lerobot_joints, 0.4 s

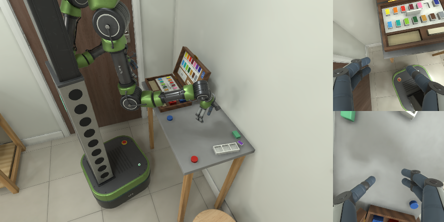R joints 38 0 108 29 -78 135, 452 -443 891, 2 -1 -100, -99 -16 -2, 57, tips 0 -37 145, 12 36 146, -12 37 146. L joints 8 -31 133 43 -100 50, 333 153 912, 48 -14 -87, -47 -88 -12, 78, tips 0 48 145, 12 -47 147, -12 -47 146. Torso joints 679. Base. Camera -208 -986 1700, 43 59 -68, 82 -57 2
{"right_j1.pos": 37.7, "right_j2.pos": 0.0, "right_j3.pos": 107.7, "right_j4.pos": 28.6, "right_j5.pos": -77.9, "right_j6.pos": 134.5, "right_grip.pos": 45, "right_thumb_x.pos": 0.0, "right_thumb_y.pos": -37.5, "right_thumb_z.pos": 145.1, "right_index_x.pos": 11.5, "right_index_y.pos": 36.0, "right_index_z.pos": 146.2, "right_middle_x.pos": -11.5, "right_middle_y.pos": 36.6, "right_middle_z.pos": 146.4, "left_j1.pos": 7.9, "left_j2.pos": -31.3, "left_j3.pos": 133.2, "left_j4.pos": 42.9, "left_j5.pos": -100.2, "left_j6.pos": 50.3, "left_grip.pos": 62, "left_thumb_x.pos": 0.0, "left_thumb_y.pos": 47.9, "left_thumb_z.pos": 145.2, "left_index_x.pos": 11.5, "left_index_y.pos": -47.4, "left_index_z.pos": 146.6, "left_middle_x.pos": -11.5, "left_middle_y.pos": -46.6, "left_middle_z.pos": 146.4, "t1.pos": 678.6, "forward.pos": 0.0, "left.pos": 0.0, "turn_left.pos": 0.0}

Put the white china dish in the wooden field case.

{"right_j1.pos": 47.8, "right_j2.pos": 9.8, "right_j3.pos": 96.8, "right_j4.pos": 23.6, "right_j5.pos": -73.4, "right_j6.pos": 142.9, "right_grip.pos": 45, "right_thumb_x.pos": 0.0, "right_thumb_y.pos": -37.3, "right_thumb_z.pos": 144.9, "right_index_x.pos": 11.5, "right_index_y.pos": 36.3, "right_index_z.pos": 146.2, "right_middle_x.pos": -11.5, "right_middle_y.pos": 36.9, "right_middle_z.pos": 146.4, "left_j1.pos": 7.9, "left_j2.pos": -31.3, "left_j3.pos": 133.2, "left_j4.pos": 42.9, "left_j5.pos": -100.2, "left_j6.pos": 50.4, "left_grip.pos": 62, "left_thumb_x.pos": 0.0, "left_thumb_y.pos": 48.2, "left_thumb_z.pos": 145.2, "left_index_x.pos": 11.5, "left_index_y.pos": -47.2, "left_index_z.pos": 146.6, "left_middle_x.pos": -11.5, "left_middle_y.pos": -47.0, "left_middle_z.pos": 146.4, "t1.pos": 678.7, "forward.pos": 0.0, "left.pos": 0.1, "turn_left.pos": 0.0}
